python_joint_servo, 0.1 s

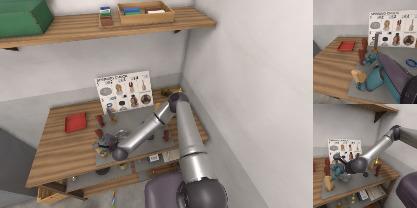R joints 0 88 62 113 21 -64 -23, 391 424 145, 1 63 -78, 100 -1 0, 65, tips 15 7 124, 24 87 126, 6 87 125, -10 40 66, -21 39 59. Torso joints 879. Camera 20 146 912, 65 -7 -75, -11 -99 0
arm.servo_j([0.000, 1.543, 1.075, 1.980, 0.369, -1.112, -0.398])
arm.gripper.move(0.065)
arm.move_thumb(0.015, 0.007, 0.124)
arm.move_index(0.024, 0.087, 0.126)
arm.move_middle(0.006, 0.087, 0.125)
arm.move_ring(-0.010, 0.040, 0.066)
arm.move_little(-0.021, 0.039, 0.059)
torso.move(0.879)

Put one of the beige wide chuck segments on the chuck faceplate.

arm.servo_j([-0.006, 1.551, 1.070, 1.969, 0.363, -1.109, -0.397])
arm.gripper.move(0.063)
arm.move_thumb(0.015, 0.009, 0.124)
arm.move_index(0.024, 0.085, 0.126)
arm.move_middle(0.006, 0.084, 0.125)
arm.move_ring(-0.010, 0.040, 0.067)
